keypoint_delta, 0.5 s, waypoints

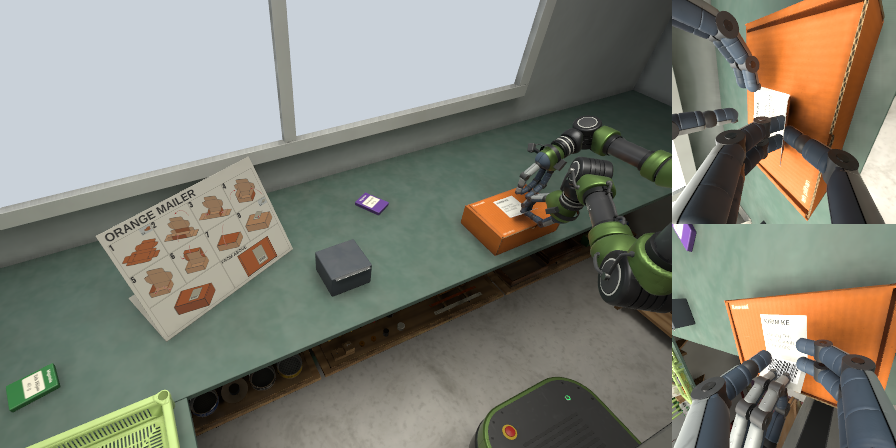R 569 761 960, -47 85 -23, 77 52 37, 26, tips 0 -22 145, 12 21 146, -12 21 146. L 568 785 892, -31 71 64, 31 71 -64, 0, tips 0 6 144, 12 -5 146, -12 -5 145. Base. Camera 1685, 0 68 73, 100 0 0

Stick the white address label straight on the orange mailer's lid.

R456524470506506504515506508t500500500i500500500m500500500 L500500500500501500500501500t500476485i500525485m500520489 B500500500
